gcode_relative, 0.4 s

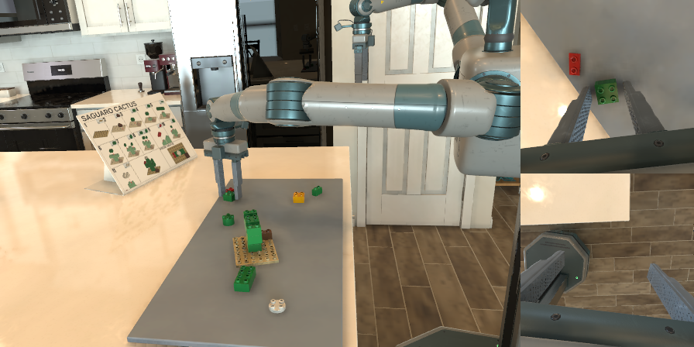R 447 -404 277, 0 0 -100, 0 -100 0, 128. L 752 159 33, 0 0 -100, -98 20 0, 49. Base. Camera 199 1246 537, 36 -87 -35, -93 -36 -7

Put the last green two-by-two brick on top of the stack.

T2 G91 G1 X-0.1 Y0.1 Z-0.4 A0.0 B0.0 C0.0 S10.5
